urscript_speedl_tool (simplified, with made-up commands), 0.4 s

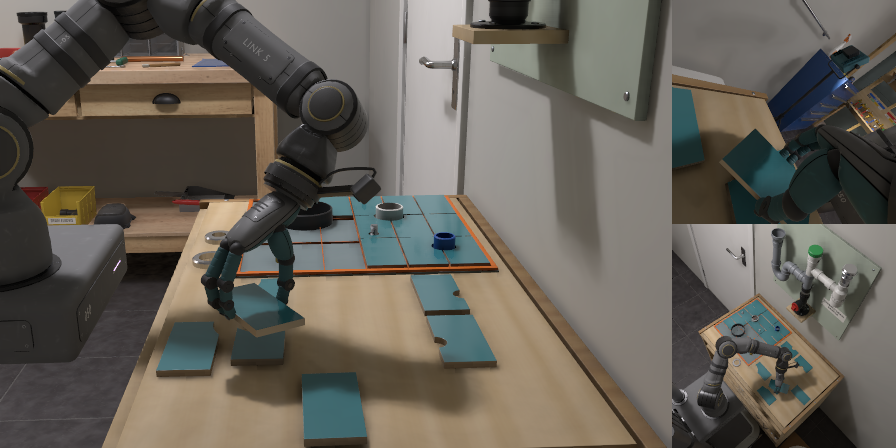R -87 325 725, -1 100 -4, -84 -3 -55, 51, tips 13 8 104, 17 71 105, 4 72 105. Base. Camera 406, 0 31 95, 100 0 0

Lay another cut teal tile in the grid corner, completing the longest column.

speedl(in_tool([-0.219, -0.169, -0.011, -0.04, 0.11, -1.31]), a=5)
rq_move(140)
set_thumb([0.000, 0.000, 0.000])
set_index([0.000, 0.000, 0.000])
set_middle([0.000, 0.000, 0.000])
set_base([0.000, 0.000, 0.000])
